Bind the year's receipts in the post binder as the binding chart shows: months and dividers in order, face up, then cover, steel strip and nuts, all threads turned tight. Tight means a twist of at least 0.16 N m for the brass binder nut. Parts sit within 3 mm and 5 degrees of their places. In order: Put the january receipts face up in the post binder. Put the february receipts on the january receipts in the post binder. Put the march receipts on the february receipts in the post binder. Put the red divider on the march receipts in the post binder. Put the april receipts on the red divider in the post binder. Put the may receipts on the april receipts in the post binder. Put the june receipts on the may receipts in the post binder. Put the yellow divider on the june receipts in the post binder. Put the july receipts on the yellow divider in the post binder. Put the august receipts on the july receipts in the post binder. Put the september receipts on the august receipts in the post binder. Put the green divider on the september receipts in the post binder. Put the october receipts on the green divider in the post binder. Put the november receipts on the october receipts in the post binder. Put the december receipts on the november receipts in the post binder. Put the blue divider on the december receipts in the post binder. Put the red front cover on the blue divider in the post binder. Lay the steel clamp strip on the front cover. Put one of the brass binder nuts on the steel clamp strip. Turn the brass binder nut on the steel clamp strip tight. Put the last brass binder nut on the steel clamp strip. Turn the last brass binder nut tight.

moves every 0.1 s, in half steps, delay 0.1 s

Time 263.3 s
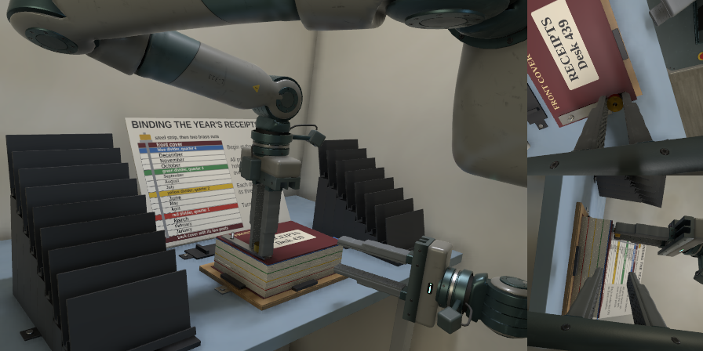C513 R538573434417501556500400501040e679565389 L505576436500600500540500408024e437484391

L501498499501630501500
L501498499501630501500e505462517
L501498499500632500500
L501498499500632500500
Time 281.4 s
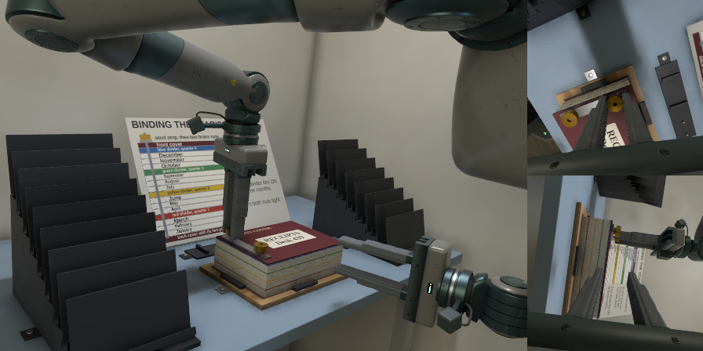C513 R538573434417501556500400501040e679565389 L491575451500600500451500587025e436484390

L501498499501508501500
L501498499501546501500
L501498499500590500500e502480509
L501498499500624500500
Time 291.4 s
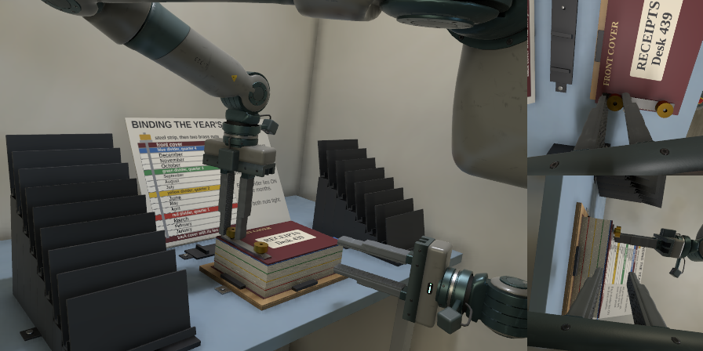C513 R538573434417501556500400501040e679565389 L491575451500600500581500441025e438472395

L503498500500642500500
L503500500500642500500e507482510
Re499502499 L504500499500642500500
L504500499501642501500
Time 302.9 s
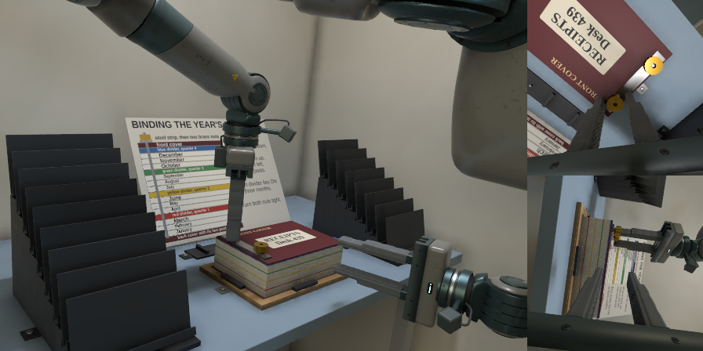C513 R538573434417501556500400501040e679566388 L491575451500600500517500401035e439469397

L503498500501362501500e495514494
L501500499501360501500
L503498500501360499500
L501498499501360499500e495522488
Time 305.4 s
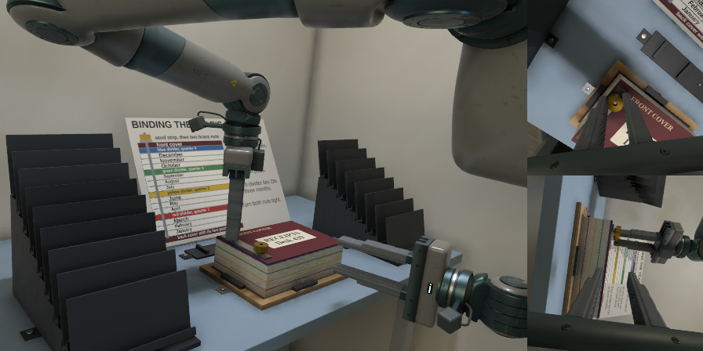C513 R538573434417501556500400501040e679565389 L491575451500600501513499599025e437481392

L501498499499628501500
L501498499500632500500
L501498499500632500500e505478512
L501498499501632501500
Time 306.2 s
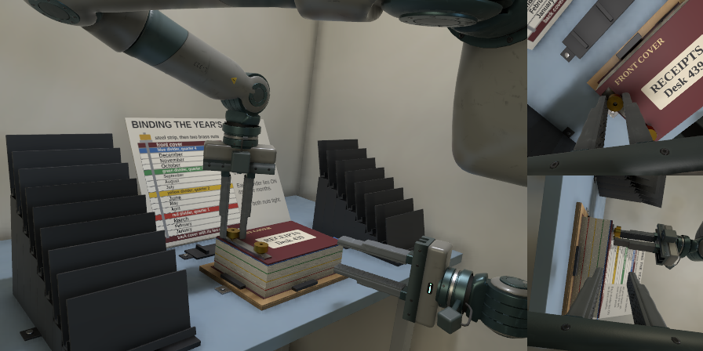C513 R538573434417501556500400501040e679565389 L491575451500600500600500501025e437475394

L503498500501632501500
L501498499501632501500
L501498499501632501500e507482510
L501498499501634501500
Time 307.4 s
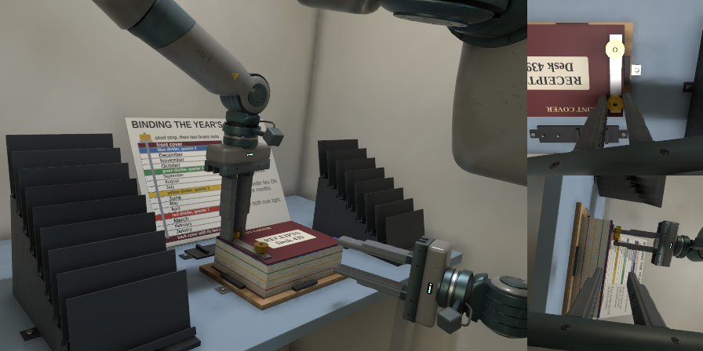C513 R538573434417501556500400501040e679565389 L491576451500600500429500429025e440464399

L501498499500602500500e505486506
Re499502499 L501498499500582500500
L501498499501566501500
L501498499501542501500
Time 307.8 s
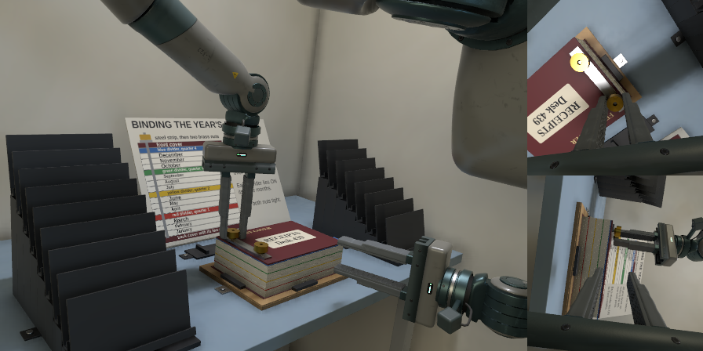C513 R538573434417501556499400501040e679565389 L491576451500600500401500484025e441462400

hold
hold
L503498500500504500500
hold
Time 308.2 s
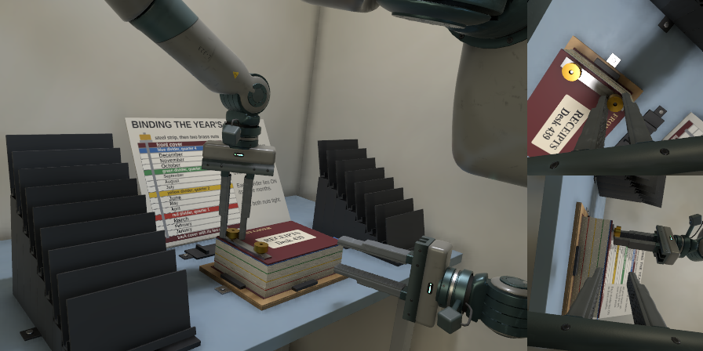C513 R538573434417501556500400501040e679565389 L491576451500600501400500502024e441461401

hold
hold
L503498500500502500521
hold
hold
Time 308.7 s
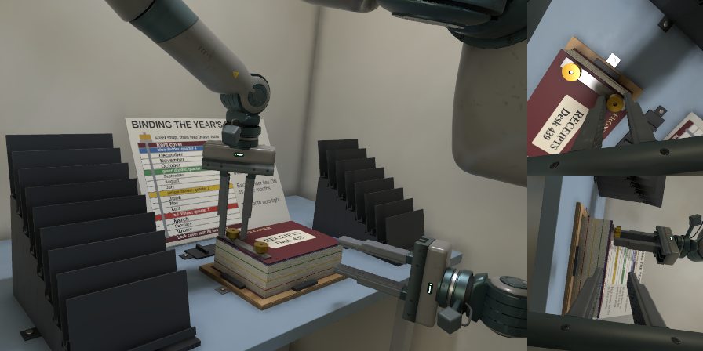C513 R538573434417501556500400501040e679565389 L491576451500600501400500503044e441461401

hold
L500486497
L499466496
L496442493
L491424490
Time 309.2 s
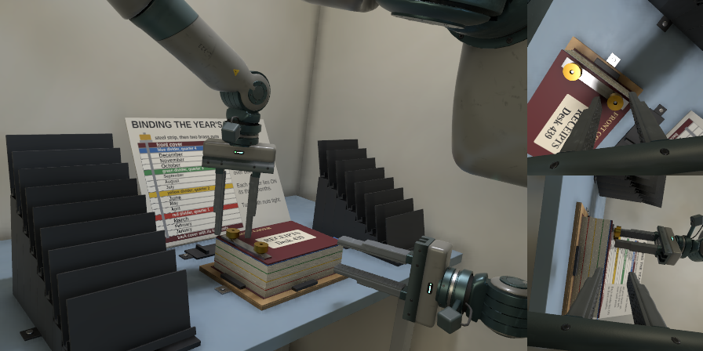C513 R538573434417501556500400501040e679565389 L491574451500600501400500503045e441460400

L487414485
L483410481
L484424482e492450461
L492452488
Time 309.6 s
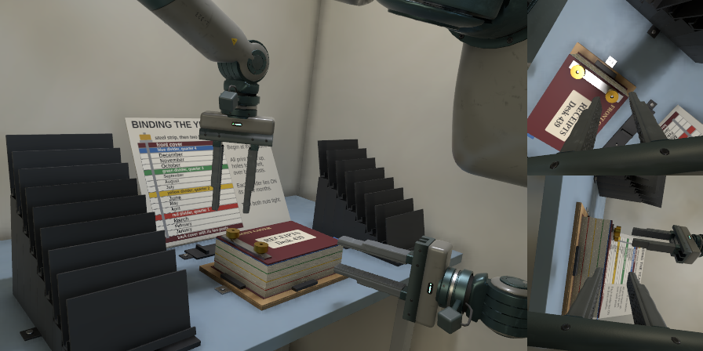C513 R539573434417501556500400501040e679565389 L489560449500600501400500503045e439451394

hold
L501494499
hold
hold
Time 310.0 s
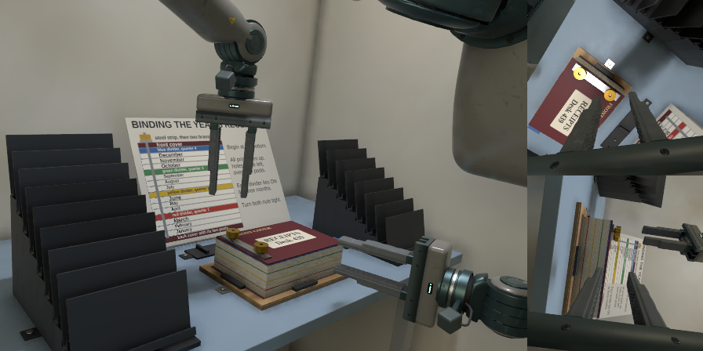C513 R538573434417501556500400501040e679565389 L488554447500600501400500503045e439447391

hold
hold
hold
hold
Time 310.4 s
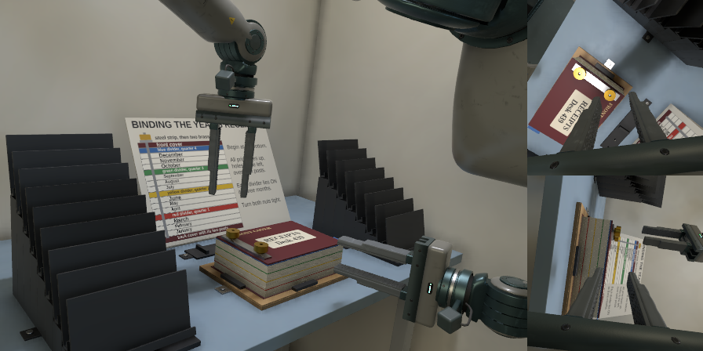C513 R538573434417501556500400501040e679565389 L488554447500600500400500503045e439447391

hold
hold
hold
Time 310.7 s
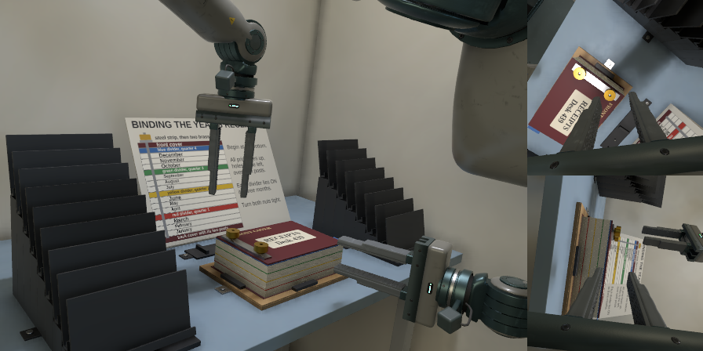C513 R538573434417501556500400501040e679565389 L488554448500600500400500503045e439447391

hold
hold
hold
hold
hold
hold
hold
hold
L501498499
done
